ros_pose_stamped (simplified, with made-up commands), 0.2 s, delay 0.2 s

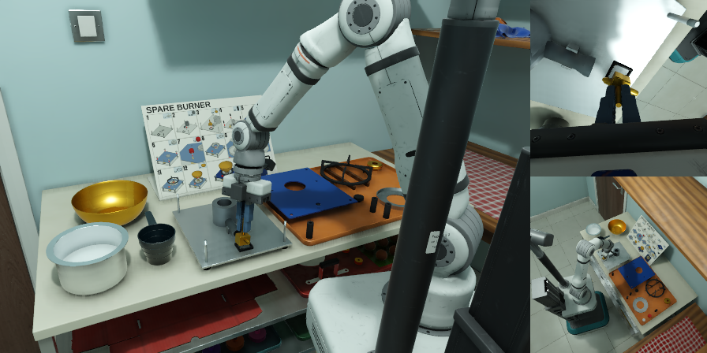R 345 319 75, -18 9 -98, -67 -74 5, 7. Base. Camera -451 436 585, 89 -18 -42, -19 -98 3
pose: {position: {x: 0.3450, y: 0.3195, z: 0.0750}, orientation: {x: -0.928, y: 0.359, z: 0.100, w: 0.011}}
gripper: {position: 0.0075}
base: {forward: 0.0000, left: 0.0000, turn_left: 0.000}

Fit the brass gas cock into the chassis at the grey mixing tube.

pose: {position: {x: 0.3510, y: 0.3148, z: 0.0685}, orientation: {x: -0.927, y: 0.359, z: 0.108, w: 0.014}}
gripper: {position: 0.0050}
